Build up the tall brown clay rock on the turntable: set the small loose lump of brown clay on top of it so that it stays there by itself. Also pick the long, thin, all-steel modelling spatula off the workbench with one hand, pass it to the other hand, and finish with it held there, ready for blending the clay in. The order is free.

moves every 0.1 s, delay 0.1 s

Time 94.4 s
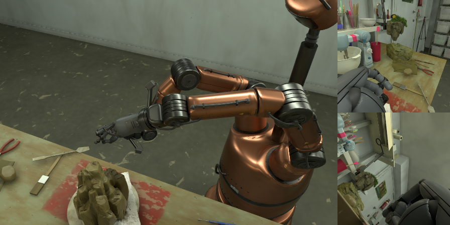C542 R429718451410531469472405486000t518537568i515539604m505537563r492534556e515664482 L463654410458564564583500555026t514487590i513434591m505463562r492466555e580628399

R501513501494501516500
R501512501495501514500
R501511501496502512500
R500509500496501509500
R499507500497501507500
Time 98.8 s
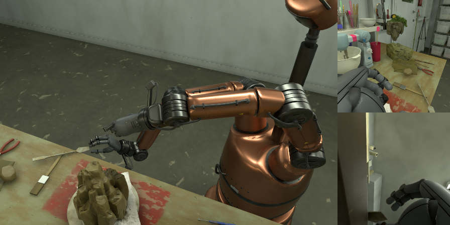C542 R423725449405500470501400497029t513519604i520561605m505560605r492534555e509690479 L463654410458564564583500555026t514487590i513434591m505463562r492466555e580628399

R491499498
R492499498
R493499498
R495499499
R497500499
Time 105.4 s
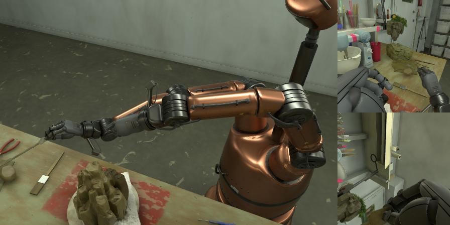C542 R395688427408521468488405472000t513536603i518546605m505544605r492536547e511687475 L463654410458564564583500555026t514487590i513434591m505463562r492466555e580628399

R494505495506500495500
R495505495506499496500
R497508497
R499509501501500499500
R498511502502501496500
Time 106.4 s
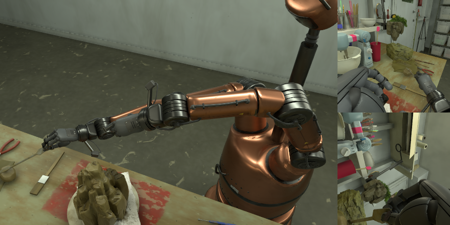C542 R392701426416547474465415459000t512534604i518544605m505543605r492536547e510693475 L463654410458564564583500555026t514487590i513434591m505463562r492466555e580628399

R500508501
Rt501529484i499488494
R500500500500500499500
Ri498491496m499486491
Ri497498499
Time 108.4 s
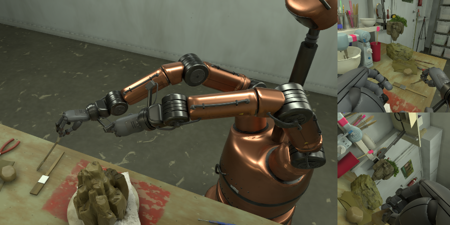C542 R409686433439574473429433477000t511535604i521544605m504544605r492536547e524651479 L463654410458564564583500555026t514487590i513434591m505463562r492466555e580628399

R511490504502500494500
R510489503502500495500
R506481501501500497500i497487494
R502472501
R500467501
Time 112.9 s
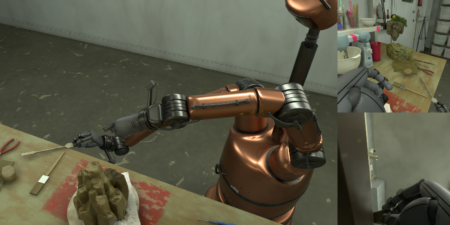C542 R406724453409495458507400498001t512532604i519546605m504545605r492536547e509715487 L463654410458564564583500555026t514487590i513434591m505463562r492466555e580628399

Rt500492500i500509500m500510500r500499504
Rm501510500r500498505
Rt501495501m501506500r500498506
Ri500501500m501501500r500499505
hold
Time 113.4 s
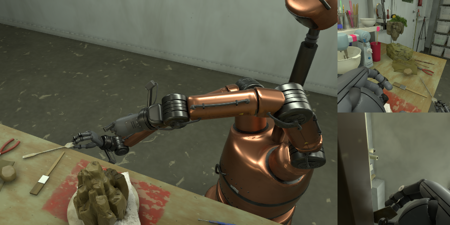C542 R406724453409495458507400498018t512525604i519555605m505555605r492534553e509715487 L463654410458564564583500555026t514487590i513434591m505463562r492466555e580628399

Rr500500502
hold
R500499500
R500498500
hold
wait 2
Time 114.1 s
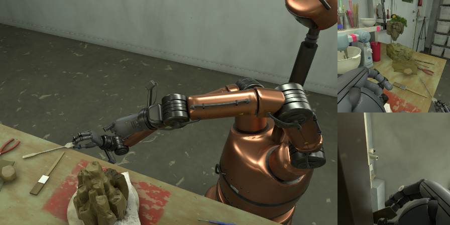C542 R406724453409495458507400498017t512524605i519554605m505554605r492534555e509715487 L463654410458564564583500555026t514487590i513434591m505463562r492466555e580628399

R499499500500503500500
R499499500500505500500
R499498500500506500500
R498498500500505500500
R499498500500503500500
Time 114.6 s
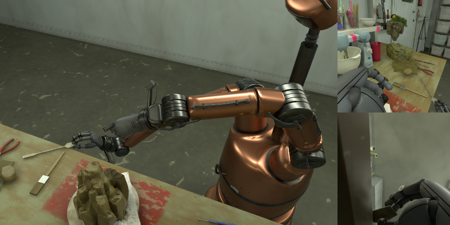C542 R405724453407495464506400497017t512524605i519554605m505554605r492534555e509714486 L463654410458564564583500555026t514487590i513434591m505463562r492466555e580628399

hold
R500499500
hold
hold
Rt500505500i500497501m500495500
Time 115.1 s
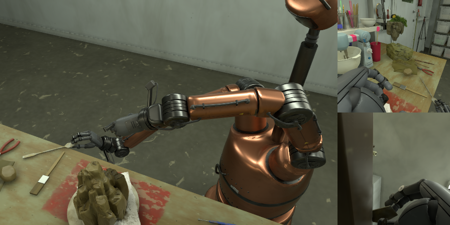C542 R405723453406495466506400497017t512524605i519554605m505554605r492534555e509713485 L463654410458564564583500555026t514487590i513434591m505463562r492466555e580628399

hold
Rt500505500i500496500m500495500
Rt500505500i500494500m500495500
Rt500505500i500494500m500495500
Rt500505500i500494500m500495500
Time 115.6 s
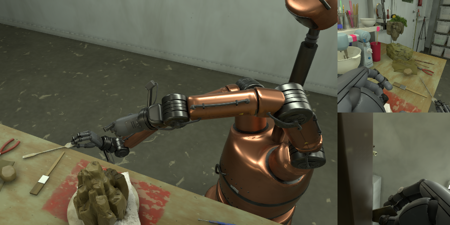C542 R405723453406495466506400497005t513531605i520549606m505548605r492534555e509713485 L463654410458564564583500555026t514487590i513434591m505463562r492466555e580628399

Rt500505500i500494500m500495500
Rt501506498i500496499m500498499
Rt502518492i498491496m499493495r500500498
Rt504528484i497486492m499488491
Rt504530483i496485492m499486491r500500497
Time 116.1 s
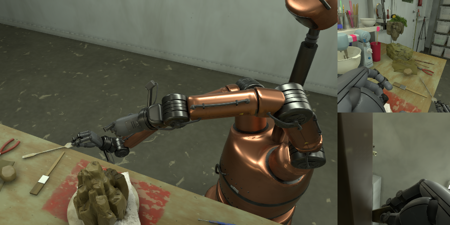C542 R405723453406495466506400497000t513534604i520545606m505545605r492534554e509713485 L463654410458564564583500555026t514487590i513434591m505463562r492466555e580628399

Rm500485491
Ri493488494r500500498
Ri494487494r500500498
Ri495486493r500500498
hold
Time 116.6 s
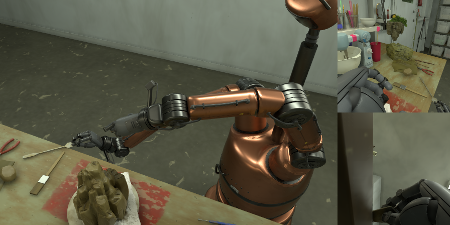C542 R405723453406495466506400497000t512535604i521544605m504545605r492534551e509713485 L463654410458564564583500555026t514487590i513434591m505463562r492466555e580628399

R501495500r500500498
R501489500499500501500
R501482500
R500477500499500500500t506529484r500501499
R500471499498500500500
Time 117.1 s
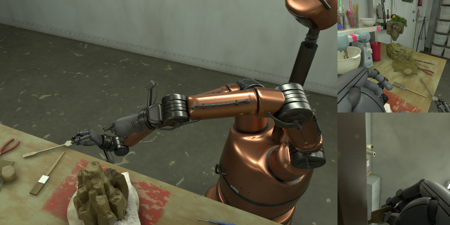C542 R405718453406494466507400498000t512535604i521544605m504545605r492534549e508705485 L463654410458564564583500555026t514487590i513434591m505463562r492466555e580628399

R501466498498500500500
R501463496
R500461491502501500500i495484492r500501499
R500467488508502499500
R500474486515502497500
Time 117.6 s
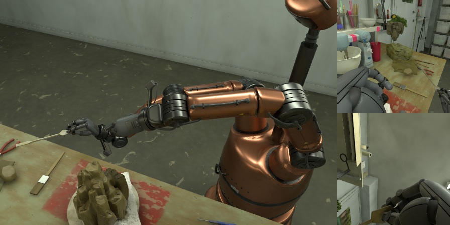C542 R405699450406495467507400497000t512535604i521544605m504545605r492535548e508686484 L463654410458564564583500555026t514487590i513434591m505463562r492466555e580628399

R499478483519502497500
R499479481519502497500
R499481480519502497500e511473488
R500482479519502497500
R500486478518503497500
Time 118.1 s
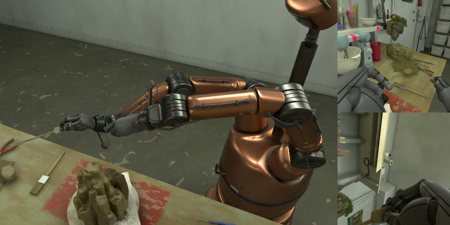C542 R404689441405511472500407463000t512535604i521544605m504545605r492536547e513670479 L463654410458564564583500555026t514487590i513434591m505463562r492466555e580628399

R500489478518503497500
R500492476519501498500
R500495475519500499500
R500499475519499500500
R500502475519499501500
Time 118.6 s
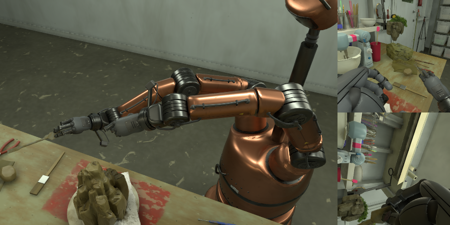C542 R404685429404522481496425434000t512535604i521544605m504545605r492536547e517666473 L463654410458564564583500555026t514487590i513434591m505463562r492466555e580628399

R501505473519499502500
R501508473519499502500
R501508475518499501500
R501507477516499501500
R501506479515499501500
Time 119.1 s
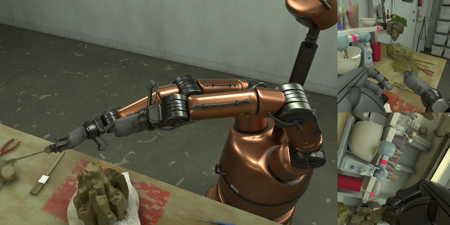C542 R404689415404526487499452412000t512535604i521544605m504545605r492536547e518670467 L463654410458564564583500555026t514487590i513434591m505463562r492466555e580628399

R501506480514499501500i495483491m500485491r500501500
R501505483512499501500
R500504486510499500500
R500504488509499500500
R500504490507500501500
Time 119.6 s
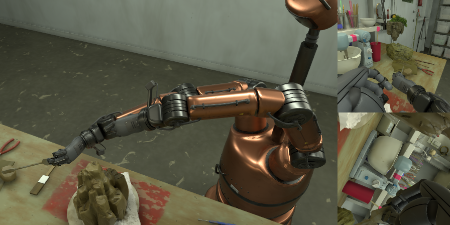C542 R404692406404527491501474403000t512535604i520544605m505545605r492536547e517678463 L463654410458564564583500555026t514487590i513434591m505463562r492466555e580628399

R501502492505500501500
R501501494504500500500
hold
hold
hold
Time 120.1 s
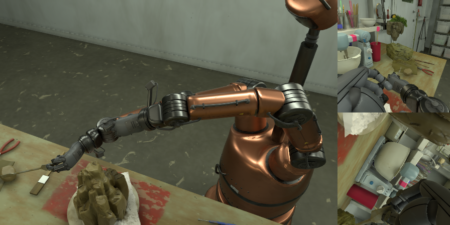C542 R404693402404527493501481402000t512535604i520544605m505545605r492537547e517683463 L463654410458564564583500555026t514487590i513434591m505463562r492466555e580628399

hold
R499510499501500501500
R498521498501500502500
R497524500
R497519503500500502500
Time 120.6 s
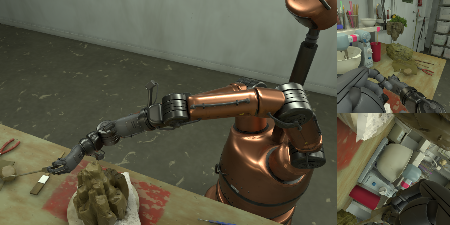C542 R404699402404526494502482402000t512535604i520544605m505545605r492537547e516688463 L463654410458564564583500555026t514487590i513434591m505463562r492466555e580628399

R496511507
R495504510500502501500
R494501512501505500500
R494501512502507499500
R495501510503508498500
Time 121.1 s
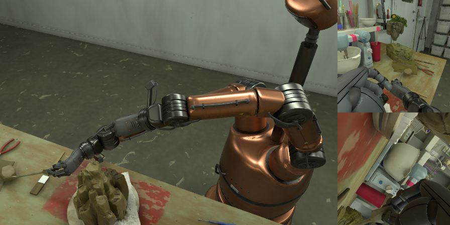C542 R401704407403525498497483401000t512535604i520544605m505545605r492537547e515690464 L463654410458564564583500555026t514487590i513434591m505463562r492466555e580628399

R496501508503507499500
R497500507503507499500
R498501507502507499500
R500500504502507498500t506530483m499487492
R501499502501507499500e502499497 Le501499500
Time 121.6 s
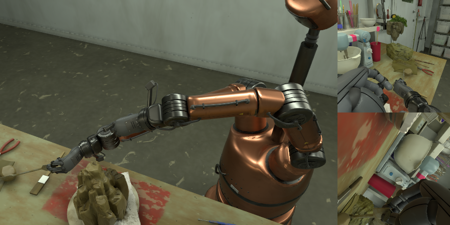C542 R399705411404527512484488402000t513534604i519544605m505544604r492537547e516688463 L463654410458564564583500555026t514487590i513434591m505463562r492466555e580627399

R500495502500507501500
R500499505500508499500e499502502 L500501500500500500500
R501494503501508498500
R503496504501508498500 Le501499500
R503496503501507499500
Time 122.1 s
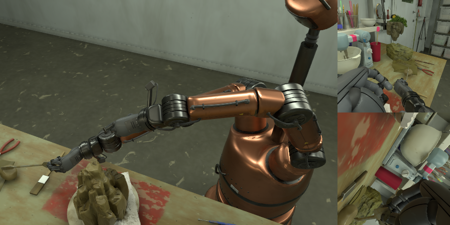C542 R399703413408528525471490405000t513534604i519544605m505543604r492537547e516687462 L463653410458564564583500555026t514487590i513434591m505463562r492466555e581627399

R502502504501506498500
R502495504500506499500 L500498501
R503497504500507499500
R503497504500507499500
R503499504500506499500
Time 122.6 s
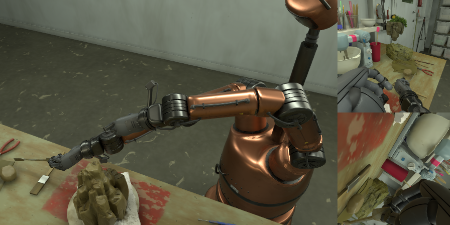C542 R401702415412530537459491409000t513534604i519544605m505543604r492537547e517687460 L463654411458564564583500555026t514487590i513434591m505463562r492466555e581628399

R503498505501506499500
R503498505501506499500
R503498505500506499500
R503497505500505499500
R503497498500500500500
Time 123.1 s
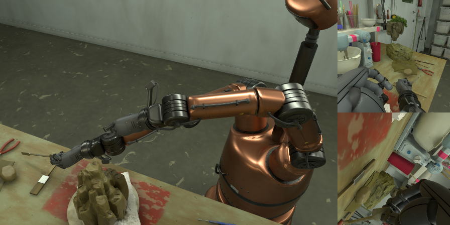C542 R402702418417531546449493414000t513534604i519544605m505543604r492537547e518686459 L463654410458564564583500555026t514487590i513434591m505463562r492466555e580628399

R503499490500495500500
R502500485500492500500t504530483m499488494
R502499485500491500500
R501500491500493500500
R501499496
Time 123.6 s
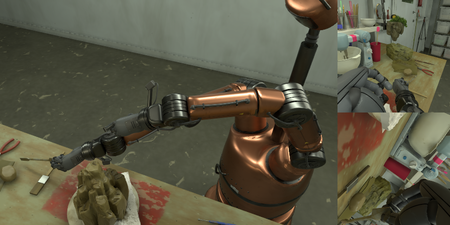C542 R403701412413532538458493409000t513534604i519544605m507544605r492537547e518685459 L463654410458564564583500555026t514487590i513434591m505463562r492466555e580628399

Ri496484492m497489494
hold
R501499500500500501500
R503491501501497502500m498487492
R506480505501494502500
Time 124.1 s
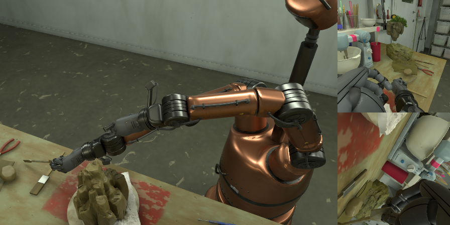C542 R404701412412531536460493408000t512535604i520543605m506545605r492537547e519681459 L463654410458564564583500555026t514487590i513434591m505463562r492466555e580628399

R507479510500494501500 L501499500
R506487511500495500500m499486491
R505491508500496500500
R504490502500495502500
R504488496500493503500
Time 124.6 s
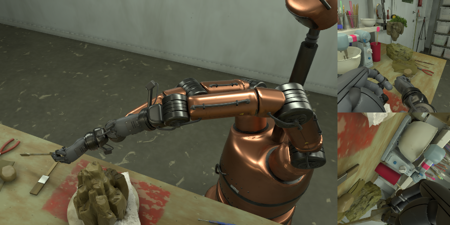C542 R406693416408529527469493405000t512534604i520543605m505544605r492537547e521665465 L463654410458564564583500555026t514487590i513434591m505463562r492466555e580628399

R503491490501492502500
R500495487501492502500
R499499486501492502500
R497502490501493502500
R496504491501493502500
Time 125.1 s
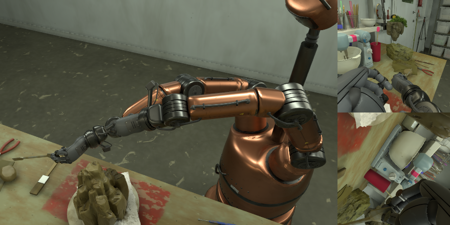C542 R407690409404526514484494402000t512534604i520543605m505544605r492537547e518668469 L463654410458564564583500555026t514487590i513434591m505463562r492466555e581628399

R495506491501493502500
R493509491500493502500
R492512492500493502500
R494516494500495502500
R497517497t506530483
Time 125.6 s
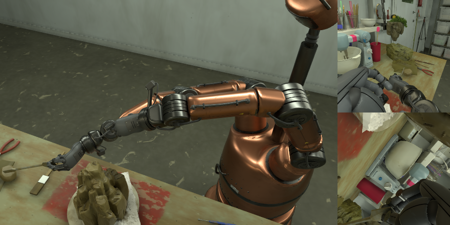C542 R403696404403522502497495400000t512534604i520543605m505544605r492537547e514684467 L463654410458564564583500555026t514487590i513434591m505463562r492466555e581628399

R499516499
R499515500
R499512501
R498509502500502500500
R496505509501505500500
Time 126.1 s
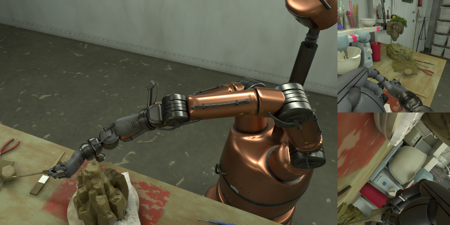C542 R402704404402522501497494400000t513534604i520543605m505544605r492537547e514691466 L463654410458564564583500555026t514487590i513434591m505463562r492466555e581628399

R493502516503508500500
R492503518503509499500
R495501513503508499500e505499490
R498502509503508499500e506496489
R499499511503509500500e506492488
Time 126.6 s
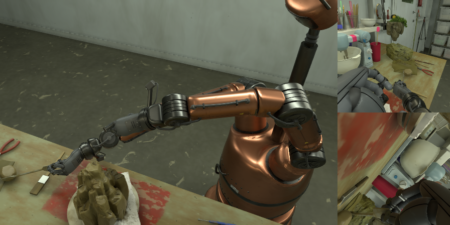C542 R399706411404523516484499401000t513534604i520543605m505544604r492537547e515689463 L463654410458564564583500555026t514487590i513434591m505463562r492466555e581628399

R498497511502508501500e506494491
hold
hold
hold
hold
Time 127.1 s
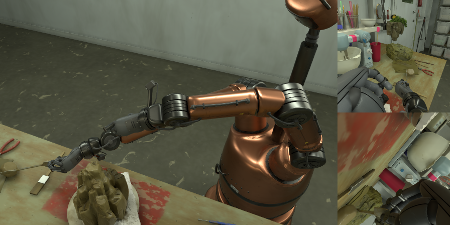C542 R399705414405521524476501403000t513533604i520543605m505544604r492537547e517688461 L463654410458564564583500555026t514487590i513434591m505463562r492466555e580628399

hold
hold
R500500502
hold
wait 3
R501500501
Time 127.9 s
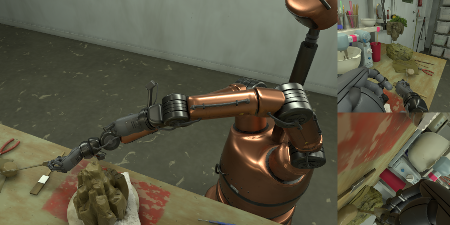C542 R398705415405521524476501403000t514533604i520543605m505544604r492537547e516688461 L463654410458564564583500555026t514487590i513434591m505463562r492466555e581628399

hold
Rm499488493
hold
hold
Re503499494
